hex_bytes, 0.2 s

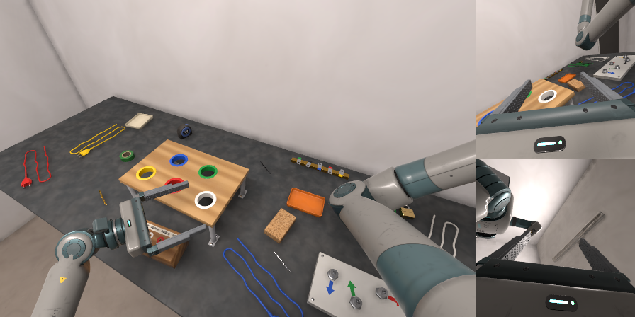R 367 61 122, -60 -54 -60, 55 -81 18, 128. L -123 485 331, 89 7 46, 44 17 -88, 128. Base. Head -3 43. Camera 689, 0 68 73, 100 0 0

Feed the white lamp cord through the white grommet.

65A87D660654608A47000800800800800800800000800800800800800
